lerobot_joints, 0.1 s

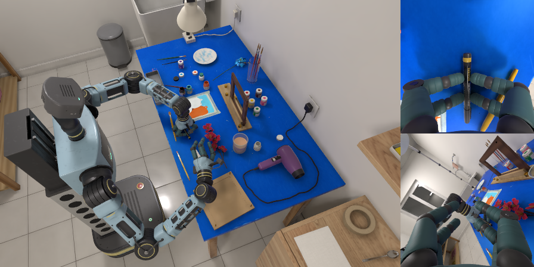R joints 16 41 -3 108 119 -59 87, 505 -151 189, 33 94 0, 53 -19 -82, 26, tips 19 -21 131, 19 21 131, -19 21 131, -19 -21 131. L joints 75 24 -80 89 76 -94 67, 489 65 -8, 0 0 -100, -100 -8 0, 7, tips 19 12 109, 19 -12 109, -19 -12 109, -19 12 109. Torso joints 525. Base. Camera 304 -738 1185, 18 53 -83, 93 -38 -5
{"right_j1.pos": 15.8, "right_j2.pos": 41.2, "right_j3.pos": -3.3, "right_j4.pos": 108.0, "right_j5.pos": 118.8, "right_j6.pos": -58.8, "right_j7.pos": 86.8, "right_grip.pos": 23, "right_thumb_x.pos": 18.6, "right_thumb_y.pos": -21.0, "right_thumb_z.pos": 130.7, "right_index_x.pos": 18.6, "right_index_y.pos": 20.7, "right_index_z.pos": 130.7, "right_middle_x.pos": -18.6, "right_middle_y.pos": 21.4, "right_middle_z.pos": 131.1, "right_ring_x.pos": -18.6, "right_ring_y.pos": -21.3, "right_ring_z.pos": 131.1, "left_j1.pos": 74.9, "left_j2.pos": 24.3, "left_j3.pos": -79.6, "left_j4.pos": 88.6, "left_j5.pos": 76.1, "left_j6.pos": -93.6, "left_j7.pos": 67.4, "left_grip.pos": 7, "left_thumb_x.pos": 18.6, "left_thumb_y.pos": 11.5, "left_thumb_z.pos": 108.7, "left_index_x.pos": 18.6, "left_index_y.pos": -12.0, "left_index_z.pos": 108.7, "left_middle_x.pos": -18.6, "left_middle_y.pos": -12.0, "left_middle_z.pos": 108.7, "left_ring_x.pos": -18.6, "left_ring_y.pos": 12.3, "left_ring_z.pos": 108.7, "t1.pos": 525.3, "forward.pos": 0.0, "left.pos": 0.0, "turn_left.pos": 0.0}

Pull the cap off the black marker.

{"right_j1.pos": 15.9, "right_j2.pos": 41.2, "right_j3.pos": -3.4, "right_j4.pos": 107.8, "right_j5.pos": 118.7, "right_j6.pos": -58.9, "right_j7.pos": 86.9, "right_grip.pos": 23, "right_thumb_x.pos": 18.6, "right_thumb_y.pos": -21.4, "right_thumb_z.pos": 130.7, "right_index_x.pos": 18.6, "right_index_y.pos": 21.2, "right_index_z.pos": 130.8, "right_middle_x.pos": -18.6, "right_middle_y.pos": 21.8, "right_middle_z.pos": 131.1, "right_ring_x.pos": -18.6, "right_ring_y.pos": -21.7, "right_ring_z.pos": 131.1, "left_j1.pos": 74.7, "left_j2.pos": 24.1, "left_j3.pos": -79.8, "left_j4.pos": 88.3, "left_j5.pos": 75.9, "left_j6.pos": -93.3, "left_j7.pos": 67.3, "left_grip.pos": 5, "left_thumb_x.pos": 18.6, "left_thumb_y.pos": 11.5, "left_thumb_z.pos": 109.7, "left_index_x.pos": 18.6, "left_index_y.pos": -12.0, "left_index_z.pos": 109.7, "left_middle_x.pos": -18.6, "left_middle_y.pos": -12.0, "left_middle_z.pos": 109.7, "left_ring_x.pos": -18.6, "left_ring_y.pos": 12.3, "left_ring_z.pos": 109.7, "t1.pos": 525.0, "forward.pos": 0.0, "left.pos": 0.0, "turn_left.pos": 0.0}
